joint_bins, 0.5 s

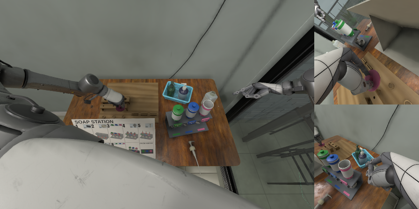R joints 36 44 -21 84 93 -84 -9, 618 -262 300, -47 33 -82, 68 73 -10, 0, tips 27 85 103, 30 114 134, 5 43 70, -11 40 63. L joints 25 83 -78 97 -41 24 66, 414 401 156, 13 7 -99, -16 99 5, 5, tips 16 -36 134, 17 -65 135, 7 -48 69, -11 -45 61. Torso joints 912. Base. Head 22 58. Camera 118 27 846, 49 20 -85, 37 -93 0

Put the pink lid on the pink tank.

128 128 128 129 128 128 128 0 128 128 128 128 128 128 128 128 128 128 128 128 195 118 96 154 75 135 196 0 128 128 128 128 127 128 128 128 128 128 127 127 128 128 128 128 128 128
